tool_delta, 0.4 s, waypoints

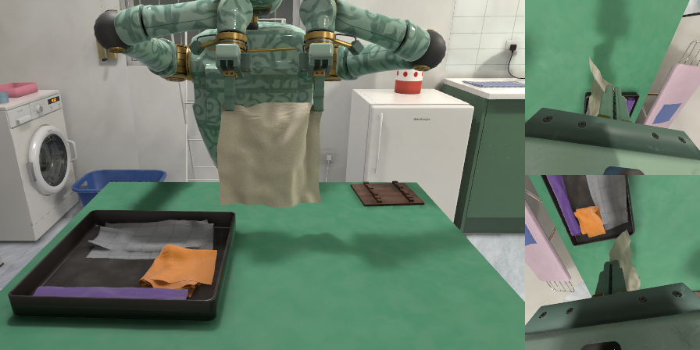R -74 174 890, -3 94 -33, 6 33 94, 2. L 121 173 877, -2 94 -34, -6 -34 -94, 2. Base. Camera 479, 0 36 93, 100 1 0

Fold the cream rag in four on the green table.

R495495504500500500498 L506505504500500500498 B500500500
